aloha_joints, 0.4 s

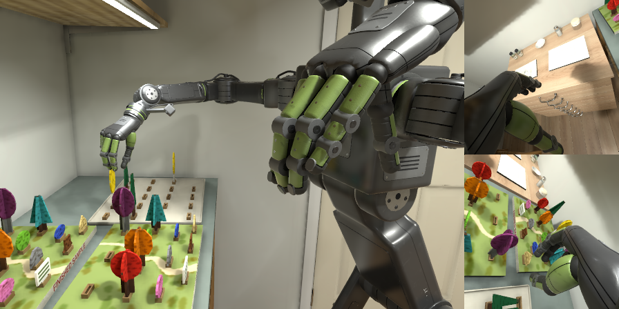R joints 86 77 -90 96 109 -44 -34, 510 -354 1027, 16 5 -99, 72 68 15, 26, tips 15 26 124, 24 68 126, 6 68 126, -10 40 66, -21 39 60. L joints 100 88 -60 126 -89 93 -143, 359 359 1204, 0 0 -100, -100 0 0, 96, tips 15 12 123, 21 -106 124, 4 -106 125, -13 -107 122, -28 -104 102. Torso joints 469. Base. Camera 553 587 1282, -36 -90 -24, -93 37 2
[1.743, 1.539, -1.052, 2.194, -1.557, 1.617, -2.491, 1.00, 0.015, 0.012, 0.123, 0.021, -0.106, 0.124, 0.004, -0.106, 0.125, -0.013, -0.107, 0.122, -0.028, -0.104, 0.102, 1.508, 1.346, -1.567, 1.683, 1.904, -0.773, -0.599, 0.27, 0.015, 0.026, 0.124, 0.024, 0.068, 0.126, 0.006, 0.068, 0.126, -0.010, 0.040, 0.066, -0.021, 0.039, 0.060, 0.469, 0.000, 0.000, 0.000]

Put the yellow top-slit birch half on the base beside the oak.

[1.743, 1.539, -1.052, 2.194, -1.557, 1.617, -2.491, 1.00, 0.015, 0.012, 0.123, 0.021, -0.106, 0.124, 0.004, -0.106, 0.125, -0.013, -0.107, 0.122, -0.028, -0.104, 0.102, 1.520, 1.413, -1.585, 1.727, 1.656, -0.707, -0.214, 0.28, 0.015, 0.026, 0.124, 0.024, 0.068, 0.126, 0.006, 0.068, 0.126, -0.010, 0.041, 0.065, -0.022, 0.039, 0.059, 0.469, 0.000, 0.000, 0.000]
